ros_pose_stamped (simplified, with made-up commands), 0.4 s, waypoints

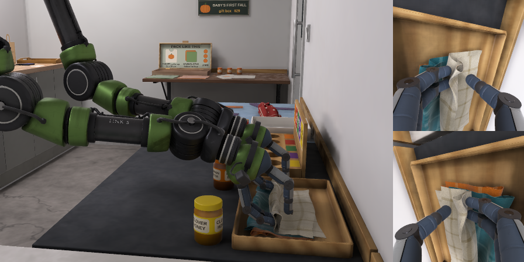R 722 -101 49, 54 0 -84, -84 0 -54, 22, tips 0 -20 145, 12 19 146, -12 19 147. L 722 103 49, 54 0 -84, 84 0 54, 22, tips 0 20 146, 12 -19 147, -12 -19 147. Base. Camera 702 -955 399, -16 96 -21, 99 17 0
right_pose: {position: {x: 0.7224, y: -0.1010, z: 0.0486}, orientation: {x: -0.677, y: 0.679, z: -0.202, w: 0.200}}
right_gripper: {position: 0.0219}
right_thumb: {thumb_x: 0.0000, thumb_y: -0.0200, thumb_z: 0.1452}
right_index: {index_x: 0.0115, index_y: 0.0193, index_z: 0.1462}
right_middle: {middle_x: -0.0115, middle_y: 0.0187, middle_z: 0.1468}
left_pose: {position: {x: 0.7221, y: 0.1029, z: 0.0485}, orientation: {x: 0.677, y: 0.679, z: 0.200, w: 0.201}}
left_gripper: {position: 0.0220}
left_thumb: {thumb_x: 0.0000, thumb_y: 0.0200, thumb_z: 0.1456}
left_index: {index_x: 0.0115, index_y: -0.0192, index_z: 0.1467}
left_middle: {middle_x: -0.0115, middle_y: -0.0189, middle_z: 0.1469}
base: {forward: 0.0000, left: 0.0000, turn_left: 0.000}

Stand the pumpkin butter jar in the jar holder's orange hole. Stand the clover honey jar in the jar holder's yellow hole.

right_pose: {position: {x: 0.6592, y: -0.1014, z: 0.1364}, orientation: {x: -0.695, y: 0.693, z: -0.136, w: 0.137}}
right_gripper: {position: 0.0216}
right_thumb: {thumb_x: 0.0000, thumb_y: -0.0202, thumb_z: 0.1450}
right_index: {index_x: 0.0115, index_y: 0.0192, index_z: 0.1462}
right_middle: {middle_x: -0.0115, middle_y: 0.0185, middle_z: 0.1468}
left_pose: {position: {x: 0.6589, y: 0.1031, z: 0.1368}, orientation: {x: 0.692, y: 0.695, z: 0.135, w: 0.141}}
left_gripper: {position: 0.0218}
left_thumb: {thumb_x: 0.0000, thumb_y: 0.0200, thumb_z: 0.1455}
left_index: {index_x: 0.0115, index_y: -0.0190, index_z: 0.1468}
left_middle: {middle_x: -0.0115, middle_y: -0.0189, middle_z: 0.1461}
base: {forward: -0.0001, left: 0.0001, turn_left: 0.000}
